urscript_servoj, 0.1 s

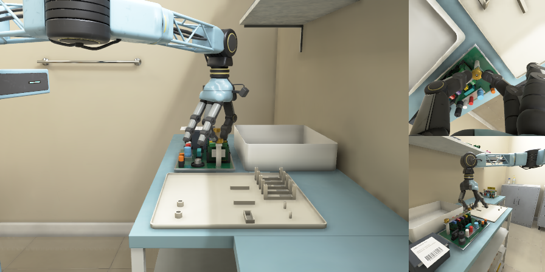R joints 30 89 86 94 91 -86 11, 754 183 114, 0 0 -100, -60 -80 0, 19, tips 0 -23 175, 30 111 168, 0 20 177, -30 111 168. Torso joints 600. Camera 830 -856 321, -12 97 -20, 99 12 0
servoj([0.5244, 1.5562, 1.4993, 1.6446, 1.5811, -1.4934, 0.1897])
rq_move(222)
set_thumb([0.000, -0.023, 0.175])
set_index([0.030, 0.111, 0.168])
set_middle([0.000, 0.020, 0.177])
set_ring([-0.030, 0.111, 0.168])
set_torso([0.600])

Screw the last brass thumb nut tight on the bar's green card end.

servoj([0.5234, 1.5416, 1.4966, 1.6463, 1.5929, -1.4900, 0.5483])
rq_move(247)
set_thumb([0.000, -0.013, 0.171])
set_index([0.030, 0.104, 0.172])
set_middle([0.000, 0.005, 0.172])
set_ring([-0.030, 0.104, 0.172])
set_torso([0.593])
